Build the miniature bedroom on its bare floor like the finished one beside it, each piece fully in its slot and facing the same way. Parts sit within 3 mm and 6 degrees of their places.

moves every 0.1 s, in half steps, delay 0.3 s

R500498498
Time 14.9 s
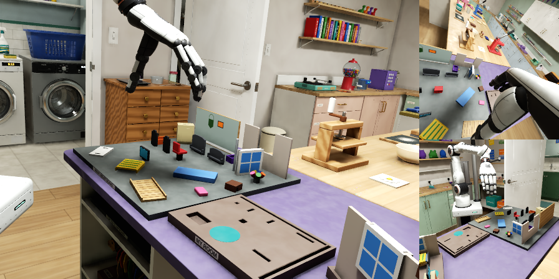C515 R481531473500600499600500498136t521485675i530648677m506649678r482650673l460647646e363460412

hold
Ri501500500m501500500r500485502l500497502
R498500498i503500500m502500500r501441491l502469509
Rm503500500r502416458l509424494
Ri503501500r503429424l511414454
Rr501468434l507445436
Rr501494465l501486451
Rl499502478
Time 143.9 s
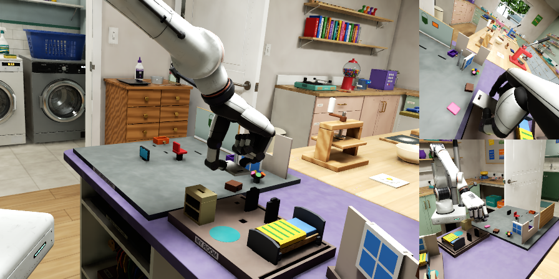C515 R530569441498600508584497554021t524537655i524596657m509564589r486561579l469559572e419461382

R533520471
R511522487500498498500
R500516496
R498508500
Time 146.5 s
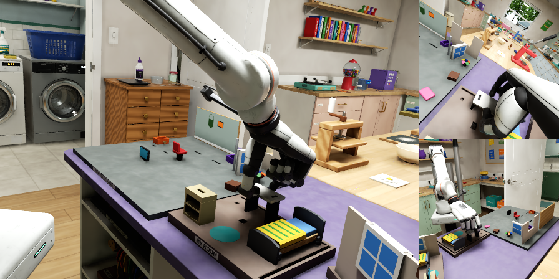C515 R542577431497599509578497562021t524537655i524596657m509564589r486561579l469559572e433465383

R498500498t500502499i500498499
Rt500499500i500499500
Ri500501500
Rt500498500i500502500
Rt500497500i500503500
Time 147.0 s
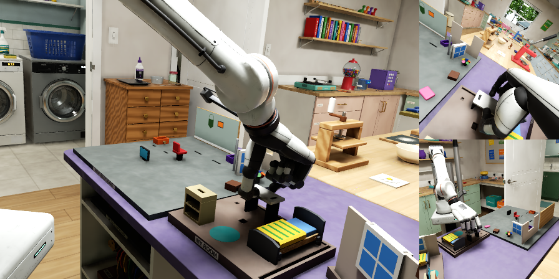C515 R543578431497599510578497562022t524536655i524596656m509564589r486561579l469559572e433465383

Rt500497500i500504500
Rt499497500m500499505r500498503l501498503
Ri499502500m500499508r500499505l500498505
Rm500499508r500496507l501496506
Rm500500509r500498508l501498507
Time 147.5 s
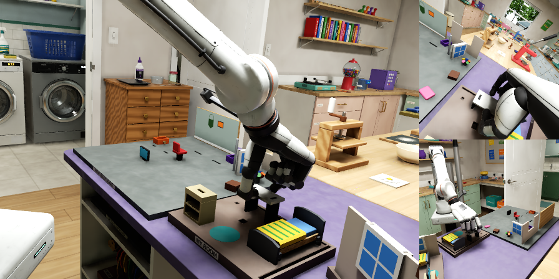C515 R543578431497599509578497562027t524533655i524600656m509563590r486560580l469559573e434465383

R498486500m500500508r500500505l501500505
R498468500m500499507r500501505l500501504
R496454518t501508500i501494500r500500505l500500504
R491452547498500498500t501513500i501489500r500499504
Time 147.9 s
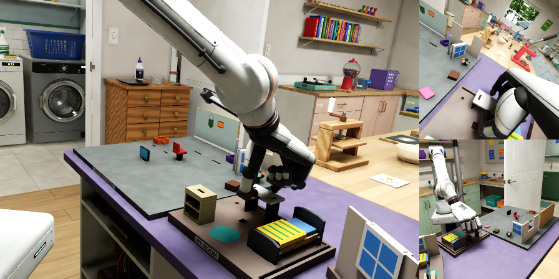C515 R543576431497599510578497562028t523532655i523600656m509562603r486558590l470556581e433465383

R488456577t500503500i500499500r500499501
R486468593496500498500t500503499i500499499m500500497r500500497l501500497
R486480599496500498500t500499500i500496500m500501500r499500500l501500500
R485482601498500496500t501502500i501495500r500500501
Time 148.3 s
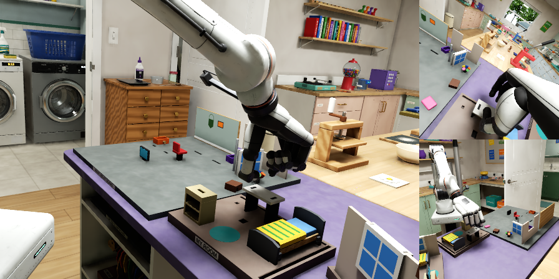C515 R541567443498600508578497562017t524540655i524595656m509561605r486557593l469555585e429464384

R485480603498500496500t500503500i500496500m500500502r500500502
R486480599t500504500i500497500
R485482601500502496500
R486482599498502496500t500499500i500499500
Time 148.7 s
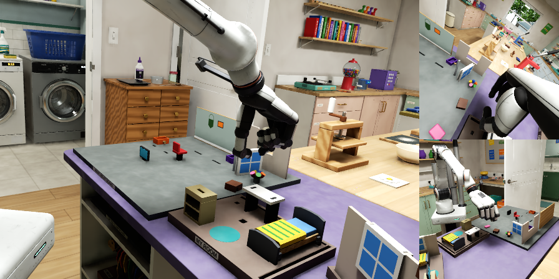C515 R539564462500600505579497562014t524541655i525591656m509562605r486557594l470555584e430465390

R485480601t501501499i501496499m500500498r500500498l500500498
R486482597498500496500t500498500i500499500m500501500r499500500l501500500
R486486595t500502499i500497499m500500499r500500499l500500499
R487496587500500496500t500501500i500501500m500500502r500500501l500500501
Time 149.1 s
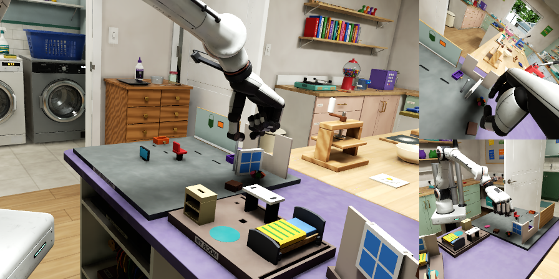C515 R536560484501600503579497561010t524543654i525589657m509561605r486557593l470555584e433468399

R489506563500500498500i500501500
R492518533t500500501
R497518510
R498512498
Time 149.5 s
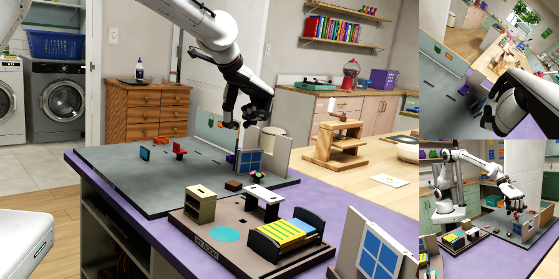C515 R534559503503600501579497561009t525545654i525588656m509561605r486557593l470555584e436472408

R498506496
R498502496
hold
hold
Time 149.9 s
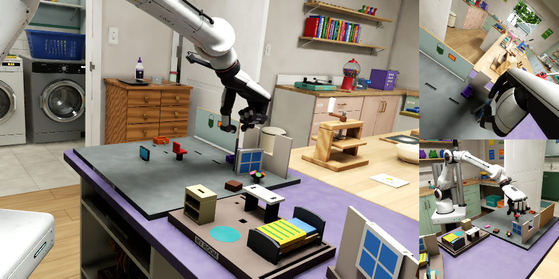C515 R534563504503600502579496561009t525544655i525589656m509561606r486557594l470555584e437473409

hold
hold
R500496498
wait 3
R498510498
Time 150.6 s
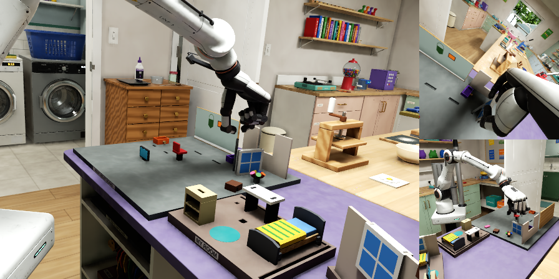C515 R534563504503600502579496561009t525544655i525589656m509561606r486557594l470555584e437473409

R498524498500502498500
R498534498
R496534498
R496534498
R498526498
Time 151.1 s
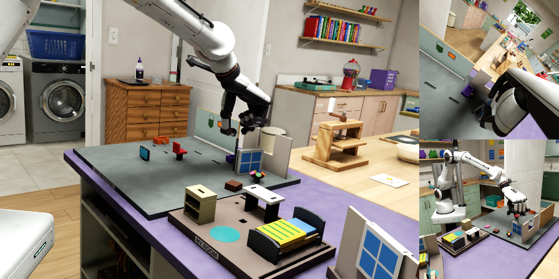C515 R534566504504600502580496560009t525544655i525589656m509561606r486557594l470555584e437473410

R498512498
R498502498
hold
Rt500503500i500497500
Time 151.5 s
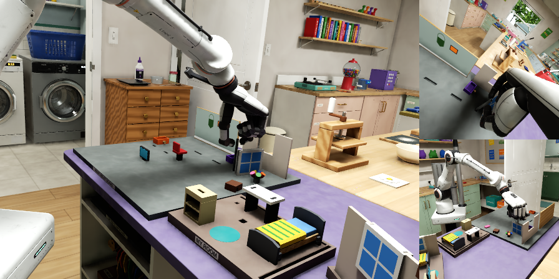C515 R534573504504600502580496560009t525544655i525589656m509561606r486557594l470555584e439474411

Rt500505500i500495500
Rt500505500
Ri501495500
Rt500503500i501495500
Ri501495500
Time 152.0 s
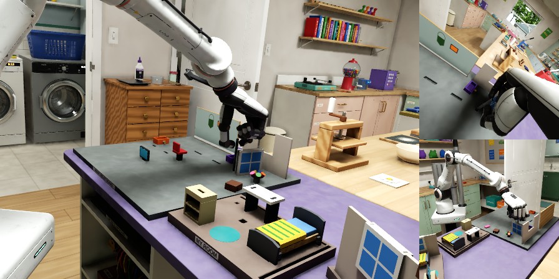C515 R534573504504600502580495560004t525548655i525586657m509561606r486557594l470555584e439474411

Rt500503500i500495500
Rt500504500i500495500
Rt500504500i500495500
Rt500501499i500498499m500500499
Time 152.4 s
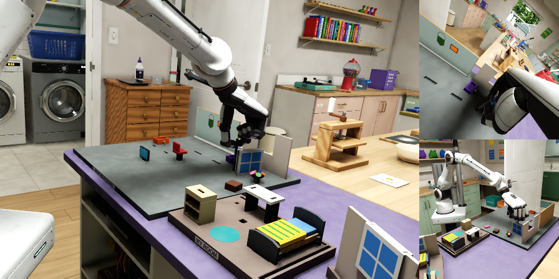C515 R534573504504600502580495560000t525551655i526580657m509561606r486557594l470555584e439474411

Rt501503497i501496497m500500496r500500496l501501497
Rm500499495l501501496
R498496498t501505498i501495498m500500495r500500496
R498482498m500500495r500500496l501501496
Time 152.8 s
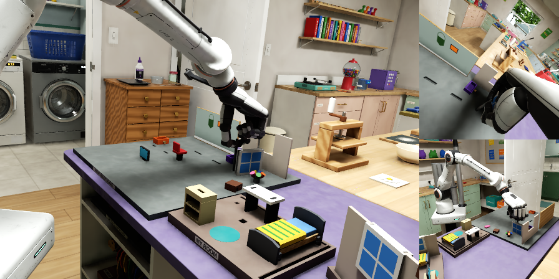C515 R534573504504600502580495560000t524552655i526578657m509561604r486557593l470556584e439474411

R498462498m500500495r500500496
R500436498t500505498m500500496r500501496l501501497
R499418494m500500496r500501496l500501497
R499408476m500500496r500501496l500501497
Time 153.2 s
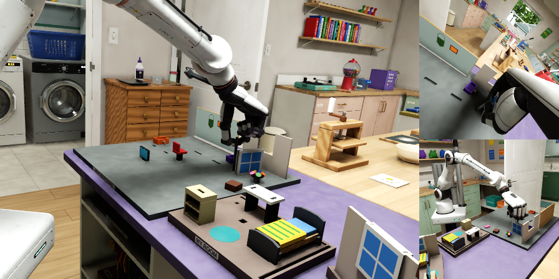C515 R534570504504600502580495560000t525553655i526577657m509561597r486557587l470557578e438474411

R497410455m500500496r499501496l500501497
R495430429m500501497r499501497l500501497
R495460409
R495484397m500502498r500502498l500501498
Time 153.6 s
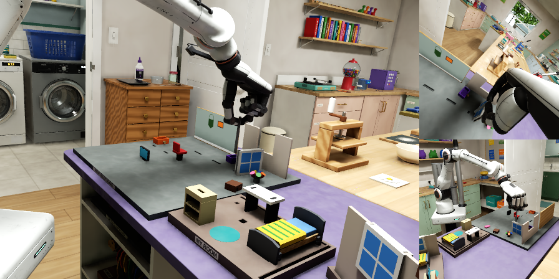C515 R534551499505600502580495560000t525553654i526577657m509561592r486558582l470558575e433469405

R493498393498498502500
R493506391
R495508393
R495512395
